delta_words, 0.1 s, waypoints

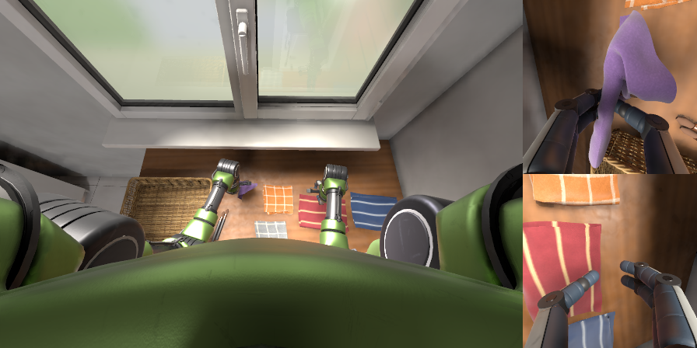R 283 938 267, 0 96 29, 0 -29 96, 29, tips 0 -24 146, 12 22 147, -12 23 147. L -131 952 319, 0 93 38, 0 38 -93, 0, tips 0 5 142, 12 -5 145, -12 -6 145. Base. Head 0 69. Camera 1054, 0 93 36, 100 0 0

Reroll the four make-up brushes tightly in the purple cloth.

R right 1 down 1 away 1 open 1t500500500i500501501m500501501 L down 15 near 20 tipnear 3 ccw 1t500483490i500516492m500516492 B500500500 E497499
